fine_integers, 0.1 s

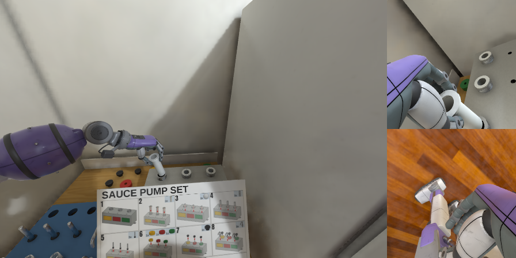R -28 -214 491, 75 43 -51, -60 12 -79, 30, tips 15 25 124, 21 69 125, 4 69 126, -12 70 122. L 545 249 1009, 17 -17 -97, -70 67 -24, 21, tips 15 -27 124, 24 -64 126, 6 -64 124, -10 -43 55. Base. Camera 173 18 1354, 88 17 -45, 20 -98 0
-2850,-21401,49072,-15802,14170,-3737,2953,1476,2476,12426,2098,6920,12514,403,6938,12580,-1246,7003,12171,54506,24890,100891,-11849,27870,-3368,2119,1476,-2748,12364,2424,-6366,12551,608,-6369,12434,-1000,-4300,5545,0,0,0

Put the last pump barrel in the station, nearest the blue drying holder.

-2850,-21393,49072,-15800,14171,-3736,2961,1460,2452,12430,2096,6907,12484,404,6940,12584,-1248,7035,12176,54605,24909,100391,-11852,27867,-3370,622,1692,-4818,11681,2214,-5188,12156,582,-5481,12054,-996,-4233,5600,-16,15,1
